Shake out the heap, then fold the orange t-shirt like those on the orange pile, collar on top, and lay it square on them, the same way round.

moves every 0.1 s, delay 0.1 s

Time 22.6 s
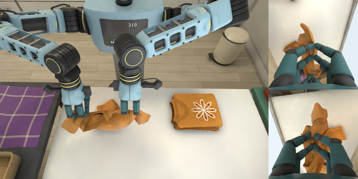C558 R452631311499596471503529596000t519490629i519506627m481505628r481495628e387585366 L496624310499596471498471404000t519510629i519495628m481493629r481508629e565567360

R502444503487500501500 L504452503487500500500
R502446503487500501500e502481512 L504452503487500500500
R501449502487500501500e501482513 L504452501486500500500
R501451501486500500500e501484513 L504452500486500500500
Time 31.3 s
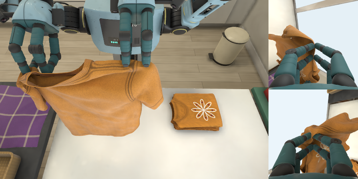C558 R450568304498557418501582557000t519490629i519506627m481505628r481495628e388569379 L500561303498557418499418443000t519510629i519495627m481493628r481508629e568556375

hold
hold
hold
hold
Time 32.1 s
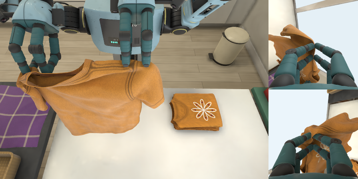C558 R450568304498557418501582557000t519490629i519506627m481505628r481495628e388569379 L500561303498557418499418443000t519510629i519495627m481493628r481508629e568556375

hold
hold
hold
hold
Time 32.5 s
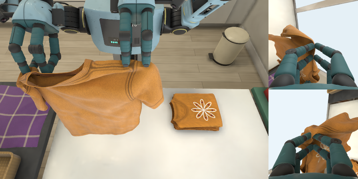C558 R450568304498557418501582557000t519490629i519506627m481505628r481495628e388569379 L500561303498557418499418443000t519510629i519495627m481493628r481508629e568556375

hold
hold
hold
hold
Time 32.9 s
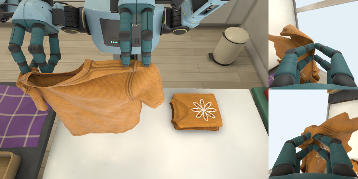C558 R450568304498557418501582557000t519490629i519506627m481505628r481495628e388569379 L500561303498557418499418443000t519510629i519495627m481493628r481508629e568556375

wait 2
R497500505501502500500 L496500500500502500500e498499500
R493501509502505499500 L491501497500505500500e497500498
R487502514504508499500 L484502495499509500500
R483503518505510499500 L478503492499512500500
R479503522506512499500 L473504491499515501500
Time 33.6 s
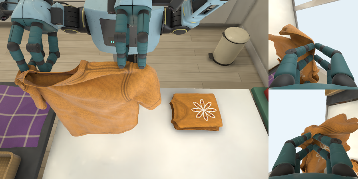C558 R447569307494559420506580559000t519490629i519506627m481505628r481495628e387569380 L497561301493557418495418444000t519510629i519495627m481493628r481508629e567557374

R477504523507514498500 L470505489499516501500
R477504524508515498500 L469506489498517501500
R479504523508515498500 L469506489498517501500
R480505522508515498500 L470506490498517501500
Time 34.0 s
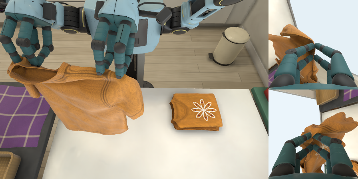C558 R439570314483566426517575563000t519491629i519506627m481505628r481495628e386569383 L486563297478556420485417446000t519510629i519495627m481493628r481508629e564559369

R481505521507515498500 L470506491498517501500
R483505520507515499500 L469506491498518501500
R485505518507515499500 L469506492498518501500
R487506516508515498500 L470506492498518501500
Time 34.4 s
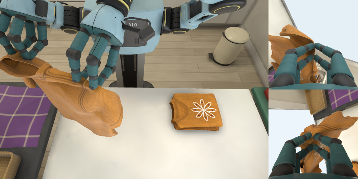C558 R432573322473572436530570565000t519491629i519506627m481505628r481495628e385568385 L475565294462554425475416452000t519510629i519495627m481493628r481508629e561563363

R489506515507515497500 L470507493498518501500
R491506514507515496500e503495504 L470507493498517502500
R492506514506515496500e503493508 L470507494498517502500
R492506513505515495500e503492511 L470507495498517503500
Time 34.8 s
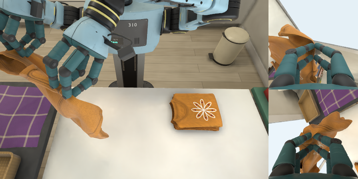C558 R428575326466578447544563564000t519491629i519506627m481505628r481495628e386567386 L464568291447553434467415459000t519510629i519495627m481493628r481508629e557568357

R492507513505515495500e502492512 L470507495498517503500
R493507512505515495500e502492512 L470507495498517504500
R493507512505515495500e503492511 L470508495498517504500
R494507511505515495500e503493510 L470509495498517503500
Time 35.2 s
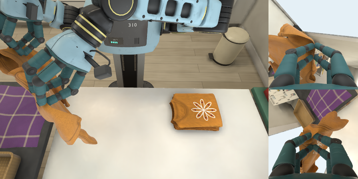C558 R425578331462583459559556559000t519491629i519506627m481505628r481495628e387564390 L453570289433550445462413468000t519510629i519495627m481493628r481508629e551574352

R494507510505515495500e503494510 L471508496498517503500
R495508510505514494500e503494508 L470508496498517503500
R496508509504514494500e502495507 L470508496498517504500
R497508509504515494500e503495505 L470509497498517504500
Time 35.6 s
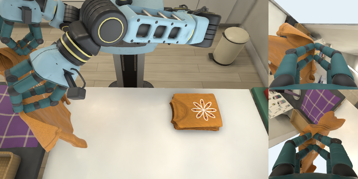C558 R422581334462587470572548550000t518491629i519506627m481505628r481495628e387562393 L442573288422547459459412477000t519510629i519495627m481493628r481508629e542581348

R497508508505515495500e504496503 L471509497498517503500
R498508507505514495500e504496502 L473509498498516503500
R499507505504513495500e503497501 L475509498498515503500
R500506504503511496500 L479508500498512502500
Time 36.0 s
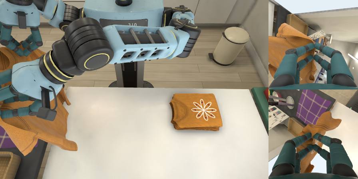C558 R421584336463591481582541539000t518491629i519506627m481505628r481495628e388561395 L432576287413543475459410487000t519510629i519495627m481493628r481508629e528586349

R501504504503508497500 L485507501498509502500
R501502503
L498501502
R502500501
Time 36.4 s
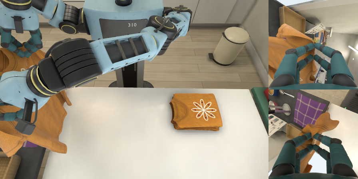C558 R421586337465593487587537533000t518491629i519506627m481505628r481495628e389561394 L426579287410541483460409492000t519510629i519496627m481493628r481508629e516586354

hold
hold
hold
hold
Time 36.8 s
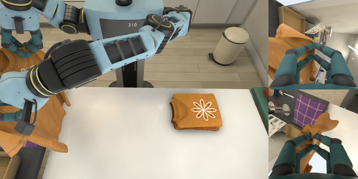C558 R421586337465593487587537533000t518491629i519506627m481505628r481495628e389561394 L426578287410541483460409492000t519510629i519496627m481493628r481508629e516586354

hold
L503499502
hold
hold
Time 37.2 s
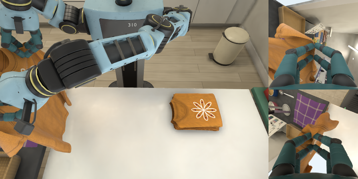C558 R421586337465593487587537533000t518491629i519506627m481505628r481495628e389561394 L426578287410541483460409492000t519510629i519496627m481493628r481508629e516586354

hold
hold
hold
hold
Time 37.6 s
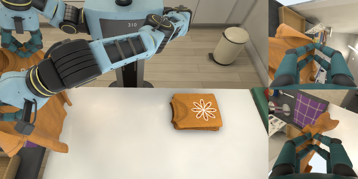C558 R421586337465593487587537533000t518491629i519506627m481505628r481495628e389561394 L426578287410541483460409492000t519510629i519496627m481493628r481508629e516586354

hold
hold
hold
hold
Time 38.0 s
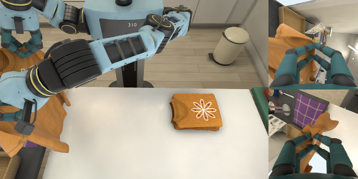C558 R421586337465593487587537533000t518491629i519506627m481505628r481495628e389561394 L426578286410541483460409492000t519510629i519496627m481493628r481508629e516586354

hold
hold
hold
hold
R504505501500501499500 L503505502500501499500
